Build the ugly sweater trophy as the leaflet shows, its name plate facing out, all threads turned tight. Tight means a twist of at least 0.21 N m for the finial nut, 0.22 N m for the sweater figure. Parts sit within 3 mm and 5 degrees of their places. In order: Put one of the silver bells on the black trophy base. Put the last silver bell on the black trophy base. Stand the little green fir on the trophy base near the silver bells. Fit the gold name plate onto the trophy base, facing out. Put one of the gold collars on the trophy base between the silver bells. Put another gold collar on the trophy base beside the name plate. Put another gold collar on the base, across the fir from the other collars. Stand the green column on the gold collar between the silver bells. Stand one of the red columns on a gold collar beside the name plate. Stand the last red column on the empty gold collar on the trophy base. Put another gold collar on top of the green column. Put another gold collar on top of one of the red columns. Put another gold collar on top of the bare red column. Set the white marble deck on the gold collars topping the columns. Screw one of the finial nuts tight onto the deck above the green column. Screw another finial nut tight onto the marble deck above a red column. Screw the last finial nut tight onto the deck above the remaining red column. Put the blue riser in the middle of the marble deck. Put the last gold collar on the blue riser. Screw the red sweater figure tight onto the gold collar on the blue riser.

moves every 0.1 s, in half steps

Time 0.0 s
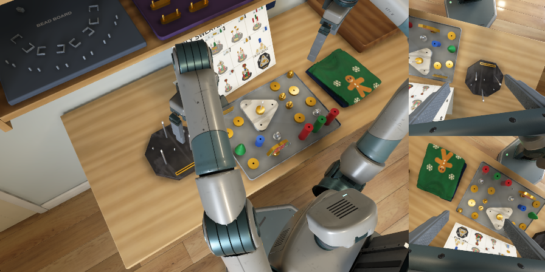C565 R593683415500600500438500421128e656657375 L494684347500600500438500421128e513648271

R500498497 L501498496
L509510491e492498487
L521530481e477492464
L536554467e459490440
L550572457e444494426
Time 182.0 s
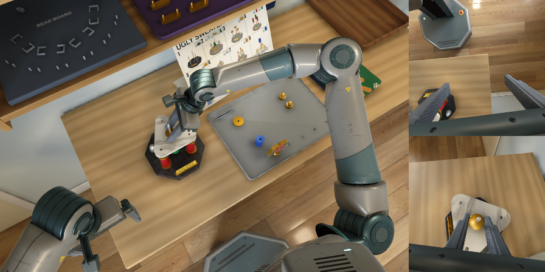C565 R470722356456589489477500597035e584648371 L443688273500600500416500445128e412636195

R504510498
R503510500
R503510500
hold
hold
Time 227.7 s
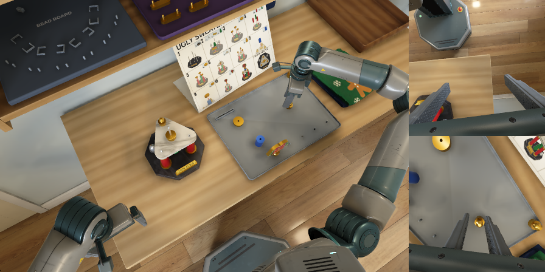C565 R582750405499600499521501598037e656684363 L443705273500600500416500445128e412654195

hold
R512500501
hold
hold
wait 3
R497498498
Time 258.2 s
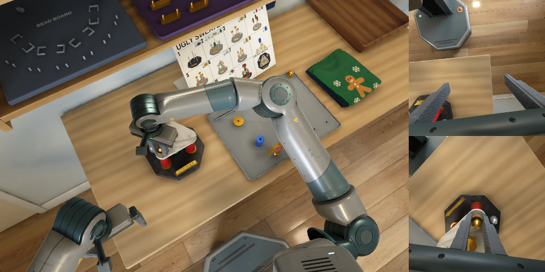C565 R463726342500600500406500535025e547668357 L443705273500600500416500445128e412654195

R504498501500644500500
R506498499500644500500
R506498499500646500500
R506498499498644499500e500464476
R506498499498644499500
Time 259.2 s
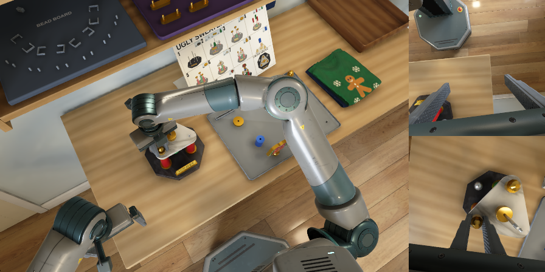C565 R463726343500600500586500552025e549652347 L443705273500600500416500445128e412654196

R505498496500644500500
R505498496500644500500
R505498496500644500500
R505498496500644500500e486462446
R503498495500638500500
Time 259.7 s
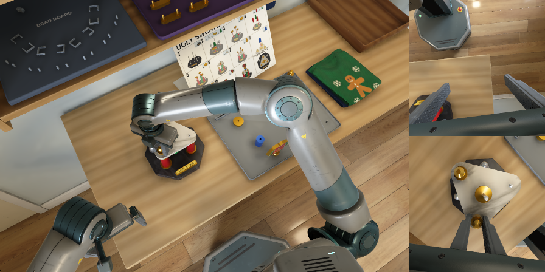C565 R464726343500600500587500450025e548643338 L443705273500600500416500445128e412654195

R502498497500598500500
R502498497500552500500
hold
hold
hold
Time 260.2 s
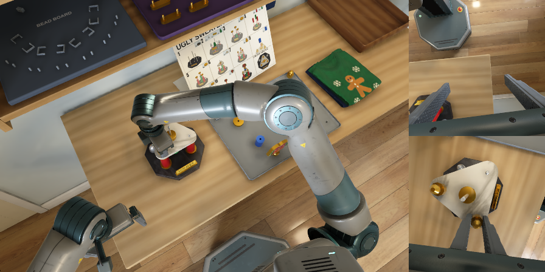C565 R464726343500600500557500418025e547639333 L443705273500600500416500445128e412654196

hold
R502498497500542500500
R502498497500576500500
R502498497500572500500
R502498497500542500500
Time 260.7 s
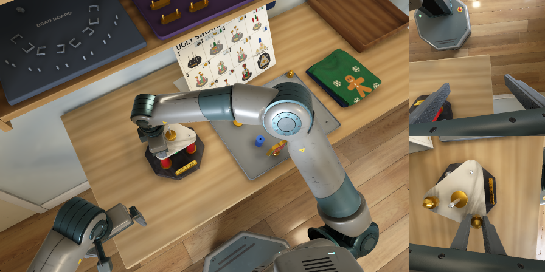C565 R464726343500600500527500404025e546637329 L443705273500600500416500445128e412654195

hold
hold
hold
hold
R501498498500452500511
R501498498500404500500
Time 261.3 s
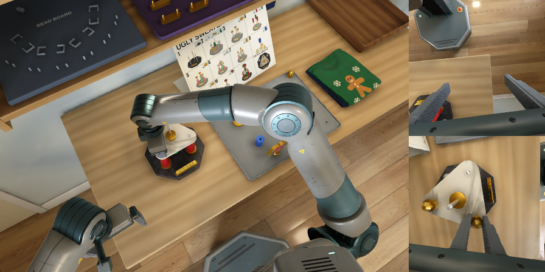C565 R464726343500600500528500404035e546637329 L443705273500600500416500445128e412654195

R503498500500370500500
R503498502500360500500
R502498501499358502500
R501498498499356502500
R501498498500356500500e503542544
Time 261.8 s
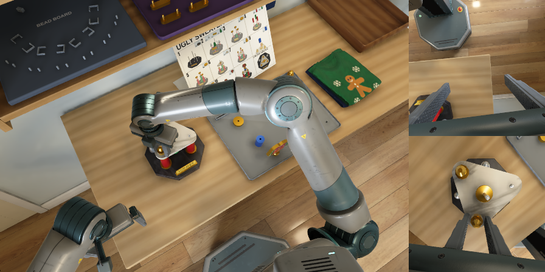C565 R463726343500600500596500472036e548645341 L443705273500600500416500445128e412654195

R503498500502358501500
R503498500500358500500
R503498500500358500500
R503498500500356500500
R503498500499356502500e496542529
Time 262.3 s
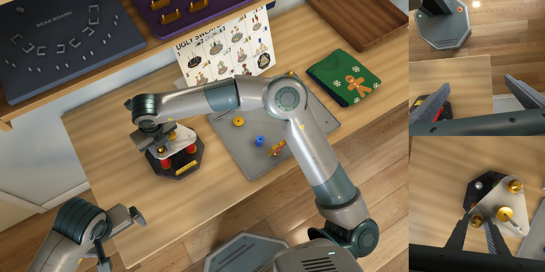C565 R463726343500600500571500570036e548654349 L443705273500600500416500445128e412654195

R502498497499356502500
R502498497500358500500
R503500500500358500500
R503500500500358500500
R503500500500358500500e492536519
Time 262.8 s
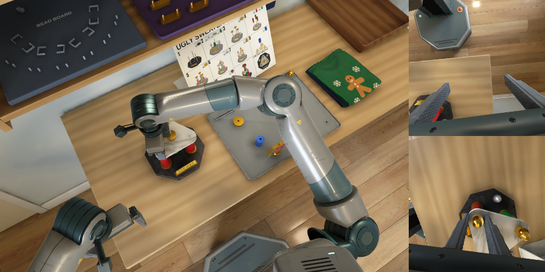C565 R463726342500600500484500599036e548662354 L443705273500600500416500445128e412654195

R504498498500356500500
R504496498500356500500
R504498498500356500500
R503498500500358500500
R503500500500358500500e491530509
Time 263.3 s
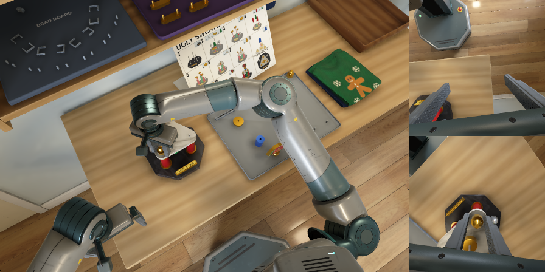C565 R464726342500600500403500525036e547669358 L443705273500600500416500445128e412654195

R504500501500358500500
R504498501500356500500
R504498501500356500500
R503498500500364500500
R503498500500404500500
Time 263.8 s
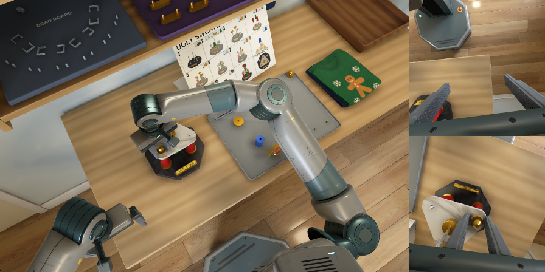C565 R464726343500600500430500428036e545675360 L443705273500600500416500445128e412654195

R501498498500448500500
R503498500
hold
hold
hold
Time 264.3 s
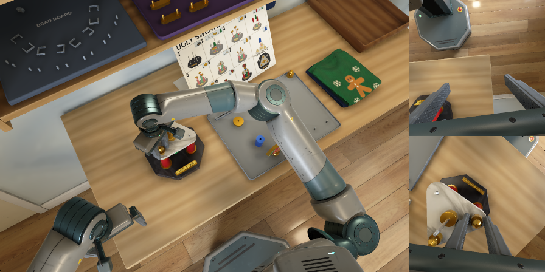C565 R464726342500600500448500414036e545677360 L443705273500600500416500445128e412654195

R503498500500550500464
R503498500500598500500e499480492
R503498500500634500500
R503498500500644500500
R503498500500646500500
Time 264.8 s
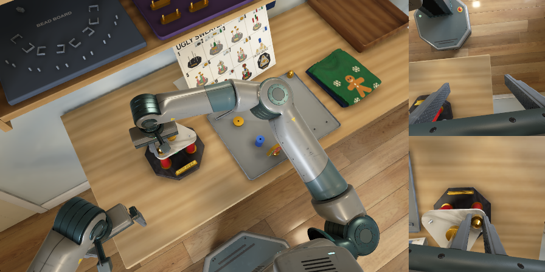C565 R464726342500600500403500474025e546673359 L443705273500600500416500445128e412654195

R503498500500646500500e502470487
R503498500501646498500
R503498500501648498500
R503498500500648500500
R504498498500648500500e501466481
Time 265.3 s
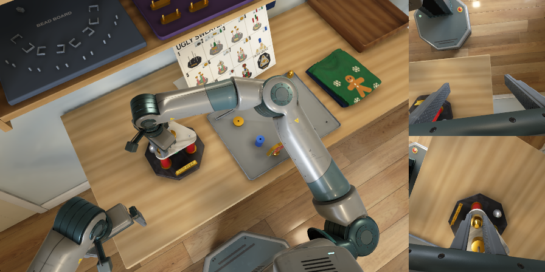C565 R463726342500600500432500573025e547666356 L443705273500600500416500445128e412654195

R504498498500646500500
R504498498500646500500
R506498499498646499500
R506498499498648499500e500464476
R506498499498648499500
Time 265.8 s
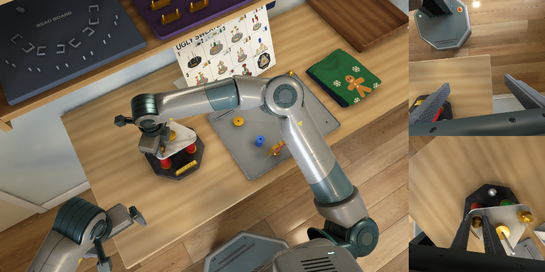C565 R463726343500600500533500595025e548659352 L443705273500600500416500445128e412654195

R504498498498648499500
R505498496500646500500
R505498496500646500500
R505498496500646500500e495460462
R505498496500640500500
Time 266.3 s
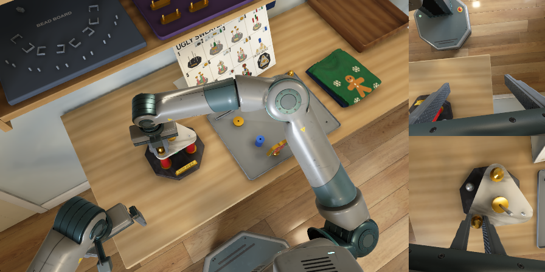C565 R463726343500600500599500516025e549650346 L443705273500600500416500445128e412654196

R505498496500600500500
R504498498500554500500
hold
hold
R502498497
hold
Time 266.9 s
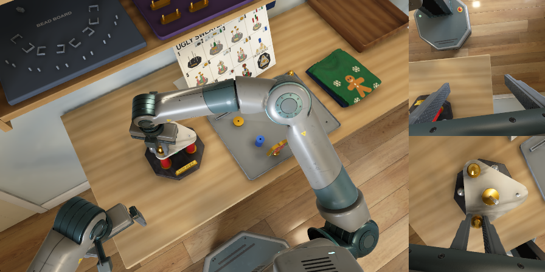C565 R463726343500600500599500483025e548646342 L443705273500600500416500445128e412654195

R502498497500502500512
hold
hold
hold
R504482501499498502500
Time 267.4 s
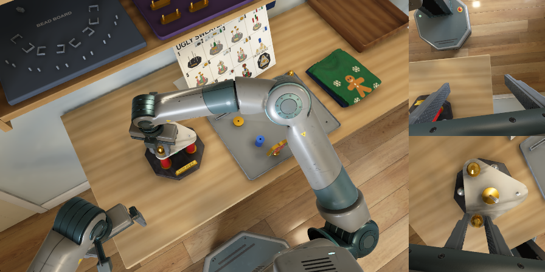C565 R463726343500600500598500482037e548646342 L443705273500600500416500445128e412654195

R503452500499492502500
R520432507500480500500
R549432517500464500500
R582456533500456500500
R608488544500452500500e600492553
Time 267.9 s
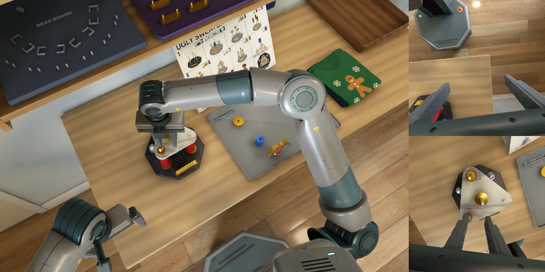C565 R472716346500600500600500503037e555643344 L443705273500600500416500445128e412654196

R624512550500454500500e612500560
R630524552500454500500e618510561
R630528552500454500500e621518561
R630528552498454499500
R631528553498454499500
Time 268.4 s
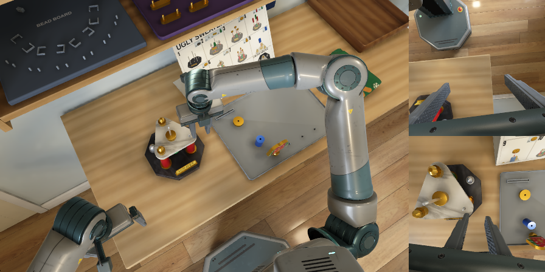C565 R499721358499600500593501537037e582644357 L443705273500600500416500445128e412654195

R631528553501456498500
R631528553501456498500
R630528552501456498500e622544532
R628530554500454500500e621548527
R628530558498454499500
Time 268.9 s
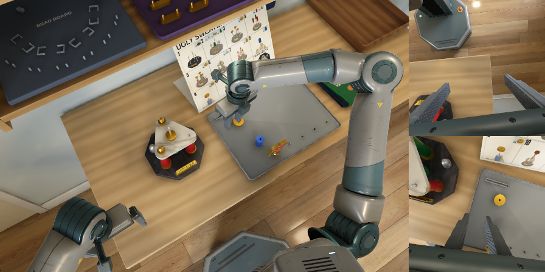C565 R526727369499600500576501565037e609653365 L443705273500600500416500445128e412654195

R625530566500454497500
R618530576501454498500
R608530586501454498500e589560509
R600528595500454500500e576558507
R592528602500454500500e563554505
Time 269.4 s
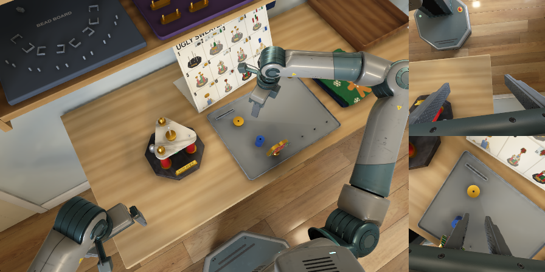C565 R550734387499600499549501587037e631666368 L443705273500600500416500445128e412654195

R587528606501454498500e550552506
R585530609501454498500e540548506
R584528610501454498500e533546506
R584528610503454500500e525542506
R584528610503454500500e517538507
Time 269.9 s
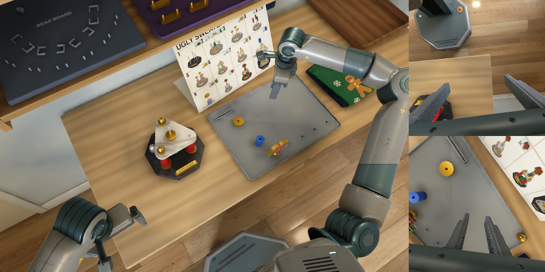C565 R568740411500600499518501598037e641677369 L443705273500600500416500445128e412654195

R584528610503454500500e513534506
R584528610503454500500e499528512
R582528609503456500500
R580528608503456500500
R572524600503460500500
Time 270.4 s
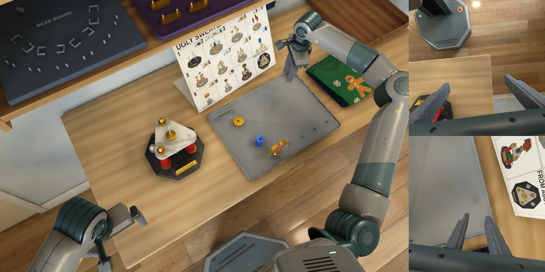C565 R585747434500600499485501599037e642684371 L443705273500600500416500445128e412654195

R560520584503466500500
R542512559503476500500
R521504532503486500500
hold
hold
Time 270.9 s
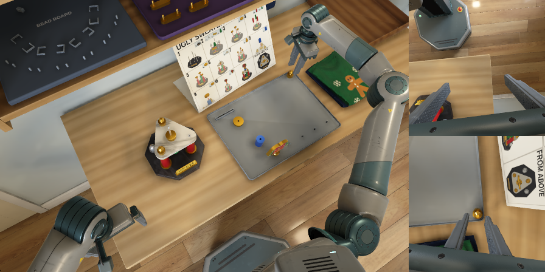C565 R592750444500600499471500596037e639687373 L443705273500600500416500445128e412654195

hold
hold
R500498497
R500502497
R498522499
R496544499
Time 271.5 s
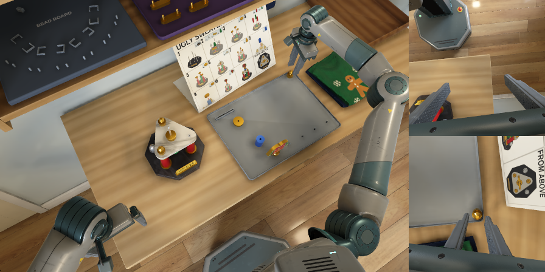C565 R592751444500600500471500596037e639687373 L443705273500600500416500445128e412654195

R497554498
R498548499
R501530498
hold
hold
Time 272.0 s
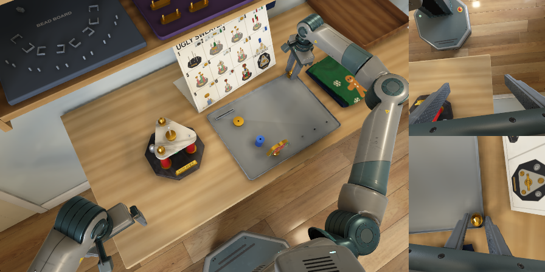C565 R592760444500600500471500596037e640691374 L443705273500600500416500445128e412654195

R500498497
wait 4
R498498496
hold
hold
hold
R498498496500500500463
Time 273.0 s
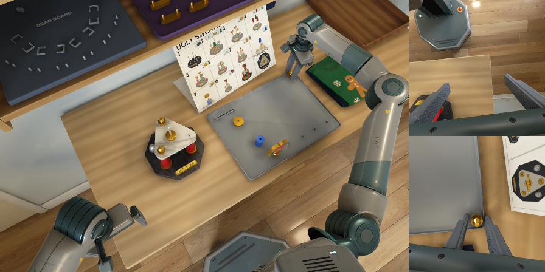C565 R592760444500600500471500596037e640691374 L443705273500600500416500445128e412654195

hold
R500498497
hold
R500494497500498500500
R500470497500492500500
R493442493500484500500e486470500
